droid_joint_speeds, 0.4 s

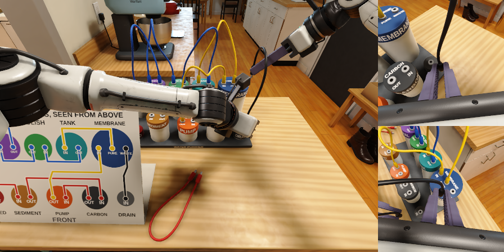R joints 91 36 -70 54 101 -75 -36, 692 -216 258, 38 50 -77, 80 -60 0, 13. L joints 96 4 -107 87 56 -40 65, 558 -173 130, 52 -52 -68, -66 -74 7, 13. Torso joints 375. Base. Head 0 43. Camera 153 0 509, 73 0 -68, 0 -100 0

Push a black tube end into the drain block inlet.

[-0.05, -0.41, 0.06, -0.81, -0.01, 0.13, -0.42, 1.00, -0.15, -0.46, -0.03, -0.79, 0.10, -0.16, -0.05, 1.00, 0.000, 0.000, 0.000, 0.000, 0.00, 0.00]
